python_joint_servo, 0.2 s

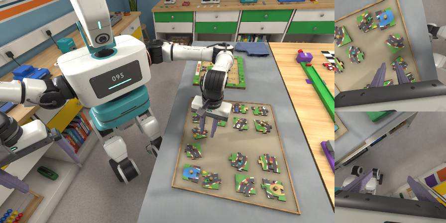R joints -7 126 28 116 130 -89 37, 341 -319 195, 0 0 -100, 0 -100 0, 128. L joints 89 43 -76 102 -88 103 -3, 456 200 66, -1 1 -100, -88 -47 0, 32. Torso joints 195. Base. Camera 726 -144 628, -60 36 -71, 58 81 -8
right.servo_j([-0.124, 2.205, 0.484, 2.018, 2.269, -1.553, 0.640])
right.gripper.move(0.128)
left.servo_j([1.547, 0.749, -1.332, 1.776, -1.539, 1.805, -0.049])
left.gripper.move(0.032)
torso.move(0.195)
base.move(0.000, 0.000, 0.000)

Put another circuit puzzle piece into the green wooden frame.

right.servo_j([-0.125, 2.203, 0.483, 2.019, 2.268, -1.552, 0.639])
left.servo_j([1.557, 0.556, -1.350, 1.611, -1.574, 1.788, -0.027])
